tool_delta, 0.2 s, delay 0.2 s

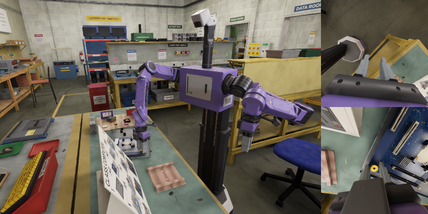R -114 568 869, 0 100 0, -69 0 72, 29. L 363 423 659, 0 100 0, -63 0 -78, 33. Base. Camera 599, -1 34 94, 100 2 0

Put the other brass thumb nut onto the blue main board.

R498504481500500499500 B500500500
